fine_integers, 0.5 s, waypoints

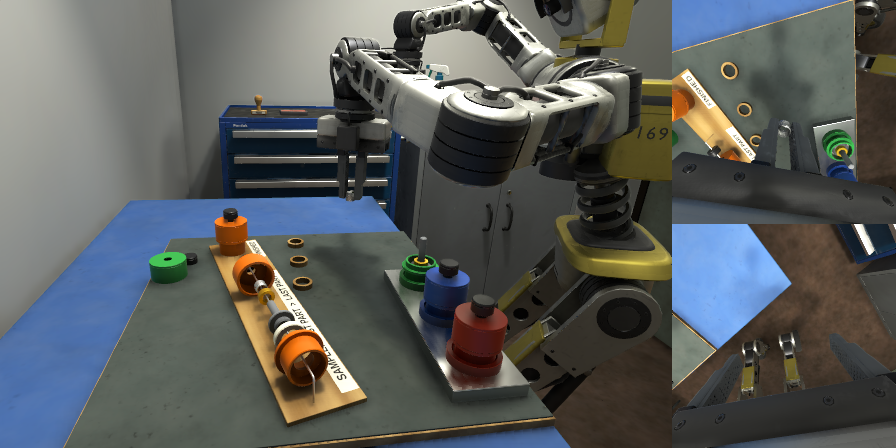R 391 -157 1044, 0 0 -100, 0 -100 0, 110. L 402 262 965, 1 0 -100, -100 0 -1, 15. Base. Camera 218 941 1170, 28 -89 -35, -95 -30 3
39119,-15721,104413,-31406,20,4,11000,40221,26216,96453,-22172,22123,-46,1533,0,0,0

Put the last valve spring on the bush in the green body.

39127,-15715,104461,-31411,19,-11,11000,28415,31884,95427,-22222,22170,8,948,1,-1,3
